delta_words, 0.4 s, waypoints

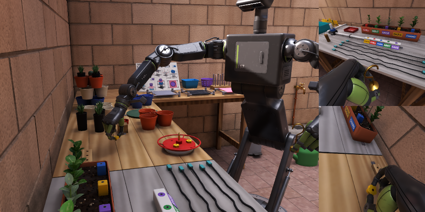R -191 408 1100, -2 100 -3, -54 -4 -84, 11, tips 17 28 107, 18 63 108, 6 45 63, -10 42 56, -22 42 51. L 429 326 804, -47 83 30, 56 1 83, 10, tips 16 -29 124, 15 -63 125, 7 -45 63, -10 -43 56, -22 -42 51. Base. Camera 469, 0 23 97, 100 0 0

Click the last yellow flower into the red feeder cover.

R right 1 near 1 tipaway 0 close 11t500505497i500492497m500500500r500500500l500500500 L right 1 near 1 close 10t501482494i503519493m500500500r500500500l501501501 B423537472
